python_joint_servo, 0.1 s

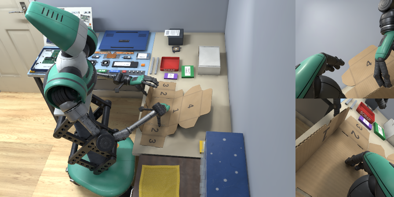R joints 33 25 -40 89 65 -70 -49, 459 -45 814, 0 2 -100, 15 99 2, 96, tips 16 -13 123, 21 106 124, 5 110 124, -12 106 122, -28 104 102. L joints -30 13 -13 126 -7 0 10, 405 98 903, 75 -25 -61, -58 18 -80, 96, tips 18 9 124, 21 -106 124, 4 -106 126, -13 -107 122, -28 -104 102. Torso joints 301. Base. Camera 505 -1159 2170, -7 68 -73, 100 1 -9
right.servo_j([0.569, 0.443, -0.699, 1.554, 1.134, -1.228, -0.864])
right.gripper.move(0.096)
right.move_thumb(0.016, -0.013, 0.123)
right.move_index(0.021, 0.106, 0.124)
right.move_middle(0.005, 0.110, 0.124)
right.move_ring(-0.012, 0.106, 0.122)
right.move_little(-0.028, 0.104, 0.102)
left.servo_j([-0.532, 0.231, -0.227, 2.200, -0.120, 0.002, 0.183])
left.gripper.move(0.096)
left.move_thumb(0.018, 0.009, 0.124)
left.move_index(0.021, -0.106, 0.124)
left.move_middle(0.004, -0.106, 0.126)
left.move_ring(-0.013, -0.107, 0.122)
left.move_little(-0.028, -0.104, 0.102)
torso.move(0.301)
base.move(0.000, 0.000, 0.000)

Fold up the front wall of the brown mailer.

right.servo_j([0.576, 0.437, -0.712, 1.537, 1.123, -1.240, -0.861])
right.gripper.move(0.091)
right.move_thumb(0.014, -0.011, 0.123)
right.move_middle(0.005, 0.101, 0.126)
left.servo_j([-0.569, 0.335, -0.177, 2.258, -0.067, -0.119, 0.231])
left.move_thumb(0.015, 0.012, 0.123)
left.move_middle(0.004, -0.105, 0.126)
